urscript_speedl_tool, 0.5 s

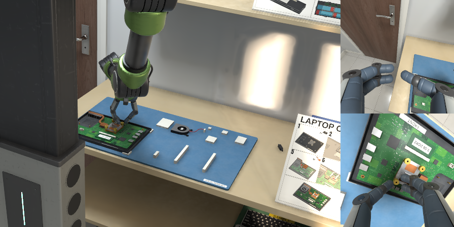R -122 946 1691, -11 99 -3, -98 -11 -14, 15, tips 0 -17 145, 12 15 147, -12 16 146. L -411 707 1785, 16 68 71, 97 2 -24, 12, tips 0 15 129, 12 -14 130, -12 -14 131. Base. Camera 1854, 3 47 88, 100 -7 0

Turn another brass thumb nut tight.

speedl(in_tool([0.000, -0.009, 0.015, -0.07, 0.17, -1.24]), a=5) # right
rq_move(224) # right
set_thumb([0.000, 0.000, 0.000]) # right
set_index([0.000, 0.000, 0.000]) # right
set_middle([0.000, 0.000, 0.000]) # right
speedl(in_tool([0.000, 0.001, 0.000, 0.00, 0.00, 0.00]), a=5) # left
rq_move(230) # left
set_thumb([0.000, 0.000, 0.000]) # left
set_index([0.000, 0.000, 0.000]) # left
set_middle([0.000, 0.000, 0.000]) # left
set_base([0.000, 0.000, 0.000])
